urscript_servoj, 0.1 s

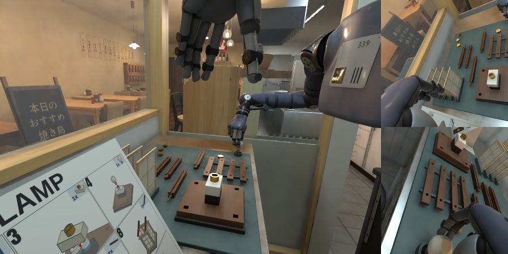R joints -41 47 32 114 88 -73 -68, 288 -403 77, 0 -1 -100, 50 87 0, 32, tips 15 22 124, 24 69 125, 7 69 125, -10 40 61, -21 40 55. L joints 62 59 -31 116 98 -90 -9, 451 230 387, 0 0 -100, -50 87 0, 96, tips 15 12 123, 21 -106 124, 4 -106 125, -13 -107 122, -28 -104 102. Torso joints 765. Base. Camera 482 520 380, 4 -97 -24, -100 -5 2
servoj([-0.7116, 0.8155, 0.5671, 1.9958, 1.5396, -1.2701, -1.1814]) # right
rq_move(170) # right
set_thumb([0.015, 0.022, 0.124]) # right
set_index([0.024, 0.069, 0.125]) # right
set_middle([0.007, 0.069, 0.125]) # right
set_ring([-0.010, 0.040, 0.061]) # right
set_little([-0.021, 0.040, 0.055]) # right
servoj([1.0769, 1.0353, -0.5414, 2.0189, 1.7037, -1.5721, -0.1488]) # left
rq_move(0) # left
set_thumb([0.015, 0.012, 0.123]) # left
set_index([0.021, -0.106, 0.124]) # left
set_middle([0.004, -0.106, 0.125]) # left
set_ring([-0.013, -0.107, 0.122]) # left
set_little([-0.028, -0.104, 0.102]) # left
set_torso([0.765])
set_base([0.000, 0.000, 0.0000])

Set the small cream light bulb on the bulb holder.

servoj([-0.7240, 0.8233, 0.6033, 2.0253, 1.5548, -1.2914, -1.1539]) # right
rq_move(208) # right
set_thumb([0.017, 0.040, 0.120]) # right
set_index([0.023, 0.060, 0.123]) # right
set_middle([0.006, 0.061, 0.122]) # right
set_ring([-0.010, 0.040, 0.058]) # right
set_little([-0.021, 0.040, 0.053]) # right
set_base([0.000, 0.000, -0.0002])
